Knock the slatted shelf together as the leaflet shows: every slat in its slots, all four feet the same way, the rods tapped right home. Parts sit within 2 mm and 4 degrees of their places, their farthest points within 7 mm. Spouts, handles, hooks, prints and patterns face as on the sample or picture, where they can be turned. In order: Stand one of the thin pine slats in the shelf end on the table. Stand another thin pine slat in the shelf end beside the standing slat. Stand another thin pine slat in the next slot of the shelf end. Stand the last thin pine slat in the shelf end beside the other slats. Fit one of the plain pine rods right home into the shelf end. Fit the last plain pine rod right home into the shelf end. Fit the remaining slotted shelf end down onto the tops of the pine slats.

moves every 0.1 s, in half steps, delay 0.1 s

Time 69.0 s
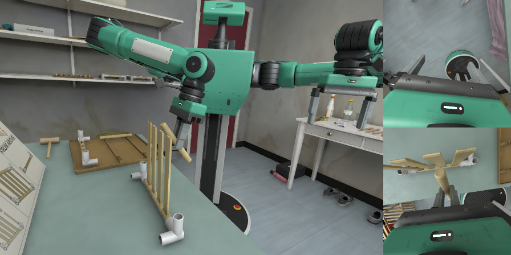C515 R495548379476596487449498586014e428473430 L598526382500600500402500517110e671484439

R526490415477502532500
R526490415479502532500
R524490415479502532500
R518492418481500530500
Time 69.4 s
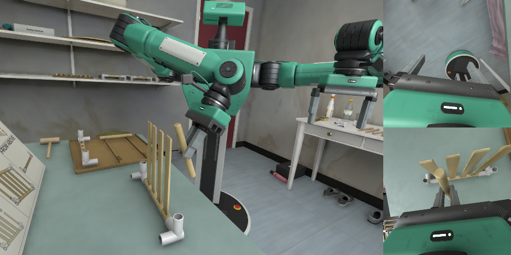C515 R501546361453584475451499587014e452472423 L598526382500600500402500517110e671484439

R509492425483500528500
R489494433486500523500
R474498442490500517500
R469504455493500511500
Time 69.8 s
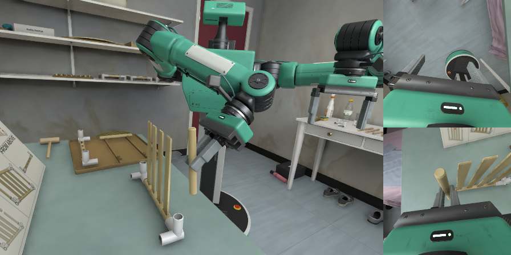C515 R504545344436569466452499588014e471476421 L598526382500600500402500517110e671484439

R473508471495500507500
R480508484
R491508495
R496508500
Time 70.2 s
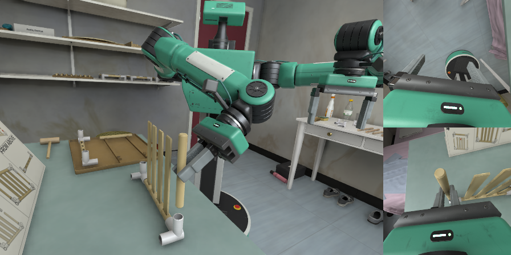C515 R499546336432564463452500588014e474480421 L598526382500600500402500517110e671483439

R498506502
hold
hold
hold
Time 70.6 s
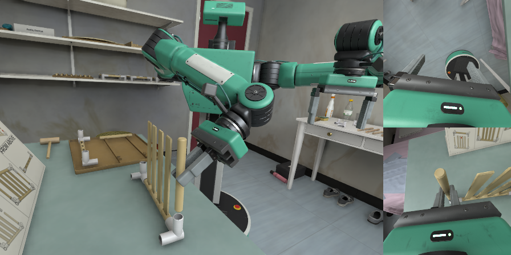C515 R499547336433564463452500588014e475481421 L598526382500600500402500517110e671484439

hold
R496498504
hold
R496498504
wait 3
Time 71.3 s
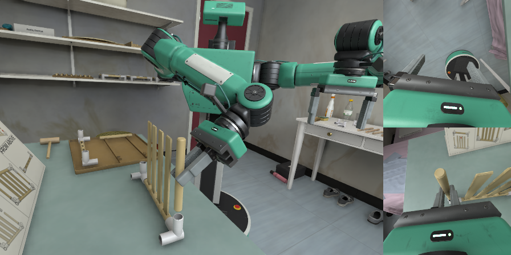C515 R498547336432564463452500588014e474481421 L598526382500600500402500517110e671484439

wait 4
R498502502500500502500
R500510504
R503516506500498502500
R500518504e502526498
R500520504e500532498
